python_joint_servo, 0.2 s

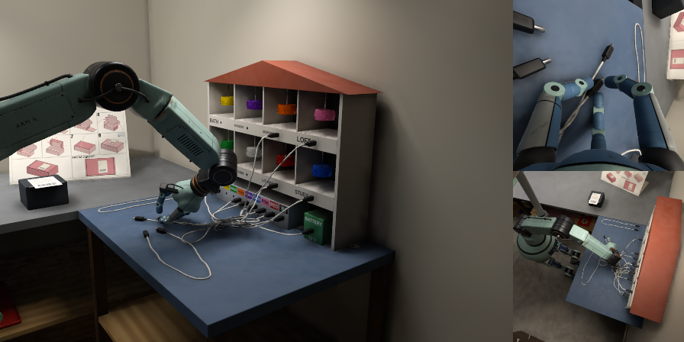R joints 2 52 72 -138 -80 99, 496 147 19, -36 67 -65, 61 69 38, 21, tips 0 -17 146, 17 9 146, -16 9 146. Torso joints 208. Base. Camera -17 -975 454, 58 78 -24, 80 -59 1
arm.servo_j([0.035, 0.903, 1.256, -2.403, -1.397, 1.729])
arm.gripper.move(0.021)
arm.move_thumb(0.000, -0.017, 0.146)
arm.move_index(0.017, 0.009, 0.146)
arm.move_middle(-0.016, 0.009, 0.146)
torso.move(0.208)
base.move(0.000, 0.000, 0.000)

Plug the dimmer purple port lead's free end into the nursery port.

arm.servo_j([0.034, 0.897, 1.266, -2.401, -1.390, 1.724])
arm.gripper.move(0.025)
arm.move_thumb(0.000, -0.023, 0.148)
arm.move_middle(-0.016, 0.009, 0.147)
